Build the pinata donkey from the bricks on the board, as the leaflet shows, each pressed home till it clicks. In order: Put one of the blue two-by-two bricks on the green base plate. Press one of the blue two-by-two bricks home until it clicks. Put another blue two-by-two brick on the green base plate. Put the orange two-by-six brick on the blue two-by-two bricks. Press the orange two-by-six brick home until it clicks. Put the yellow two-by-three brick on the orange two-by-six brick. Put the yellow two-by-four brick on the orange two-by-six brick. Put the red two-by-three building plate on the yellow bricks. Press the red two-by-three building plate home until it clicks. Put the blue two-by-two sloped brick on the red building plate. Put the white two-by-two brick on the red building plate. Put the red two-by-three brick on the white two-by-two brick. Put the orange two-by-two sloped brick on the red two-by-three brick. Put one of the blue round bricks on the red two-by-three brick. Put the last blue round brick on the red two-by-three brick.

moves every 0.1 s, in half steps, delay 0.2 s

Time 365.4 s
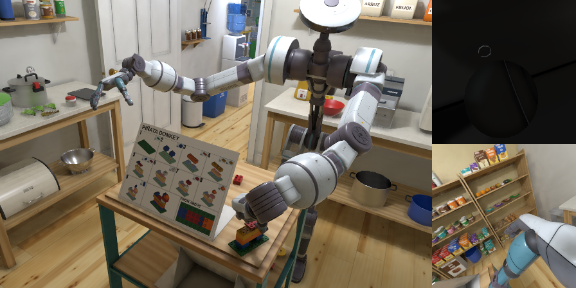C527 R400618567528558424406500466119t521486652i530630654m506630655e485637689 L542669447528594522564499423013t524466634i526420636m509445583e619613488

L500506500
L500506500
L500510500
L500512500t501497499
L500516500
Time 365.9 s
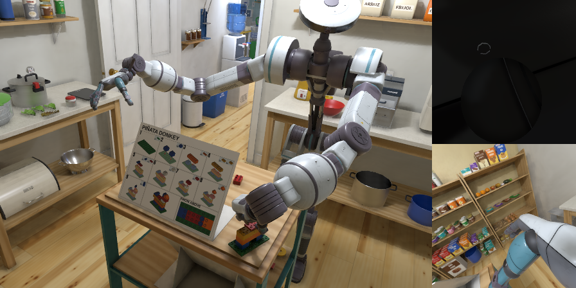C527 R400618567528558423406500466119t521486652i530630654m506630655e485637689 L542670447528594522564499423013t524466634i526420636m509445583e619613488

L500518500i501504499m500500499
L500520500t500496498i501505498m500500498
L500520500t500495498m500499497
L500522502t499497499i500504499m500500499
L500524502t499497500m500500501
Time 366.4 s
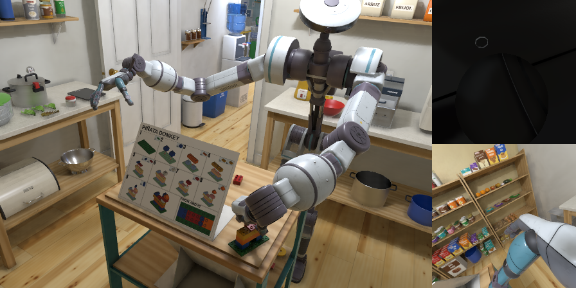C527 R400618567528558423406500466119t521486652i530630654m506630655e486637689 L542672447528594522564499423013t526466633i526420634m509445581e618613489

L500526502502500498500m500501503
L498524502
L498520502m500500502
L500514502
hold
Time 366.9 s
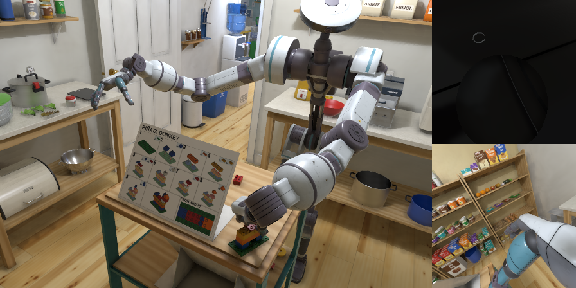C527 R400618567528558423406500466119t521486652i530630654m506630655e486638689 L542672447528594522564499423013t526466632i526420634m509445583e616612489

L500514502
hold
hold
hold
L500506502t499498500i500502500
L500500502t500500499i500501500
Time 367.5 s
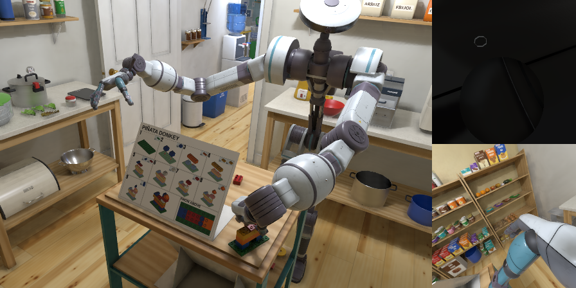C527 R400618567528558423406500466119t521486652i530630654m506630655e486637689 L542672447528593522564499423013t526466633i526420634m509445584e617613489

L500498502t500501500i500499500
L500496500
L500490500t500501500i500499500
L500484500t500502500i500499500
L500478502t500505500i499495500
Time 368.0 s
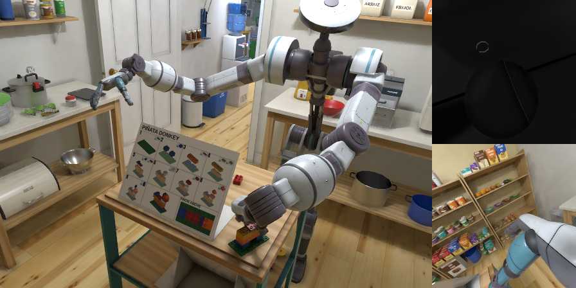C527 R400618567528558423406500466119t521486652i530630654m506630655e485637689 L542671447528593522564499423015t526467633i526419635m509445584e618613489

L500478502t500508501i499491500m500501504
L500486500t499506500i499492500m500501507
L500496500m500500507
hold
Lt499500500i500499500m500500502
